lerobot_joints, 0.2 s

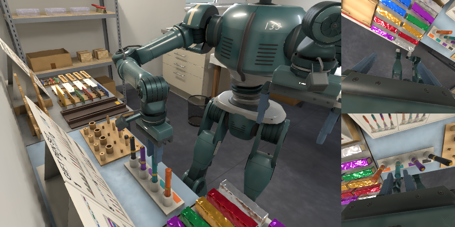R joints 69 27 -76 92 -108 95 -102, 475 -95 931, 0 0 -100, -26 -96 0, 28. L joints 107 54 -91 121 -75 96 -112, 371 200 1101, 0 0 -100, 0 -100 0, 110. Torso joints 439. Base. Camera 837 224 1355, -70 -51 -51, -60 80 2
{"right_j1.pos": 69.4, "right_j2.pos": 26.8, "right_j3.pos": -75.7, "right_j4.pos": 92.3, "right_j5.pos": -108.1, "right_j6.pos": 95.1, "right_j7.pos": -102.4, "right_grip.pos": 25, "left_j1.pos": 107.3, "left_j2.pos": 54.0, "left_j3.pos": -91.0, "left_j4.pos": 120.8, "left_j5.pos": -74.6, "left_j6.pos": 95.9, "left_j7.pos": -112.4, "left_grip.pos": 100, "t1.pos": 439.3, "forward.pos": 0.0, "left.pos": 0.0, "turn_left.pos": 0.0}

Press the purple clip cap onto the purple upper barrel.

{"right_j1.pos": 70.9, "right_j2.pos": 27.1, "right_j3.pos": -74.9, "right_j4.pos": 93.2, "right_j5.pos": -106.7, "right_j6.pos": 96.8, "right_j7.pos": -101.9, "right_grip.pos": 25, "left_j1.pos": 107.3, "left_j2.pos": 54.0, "left_j3.pos": -91.0, "left_j4.pos": 120.8, "left_j5.pos": -74.6, "left_j6.pos": 95.9, "left_j7.pos": -112.4, "left_grip.pos": 100, "t1.pos": 439.4, "forward.pos": 0.0, "left.pos": 0.0, "turn_left.pos": 0.0}
